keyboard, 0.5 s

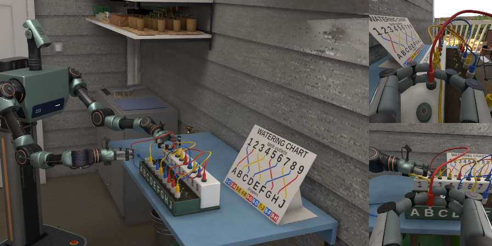R -211 698 1900, 92 0 38, 38 -9 -92, 6, tips 0 -13 128, 12 10 130, -12 11 130. L -27 693 1967, 57 18 -80, -82 9 -56, 6, tips 0 13 129, 12 -9 130, -12 -10 130. Base. Camera 842, 1 28 96, 100 -2 0

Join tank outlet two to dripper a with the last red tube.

R> x6 L> f15 i1 j1 x6
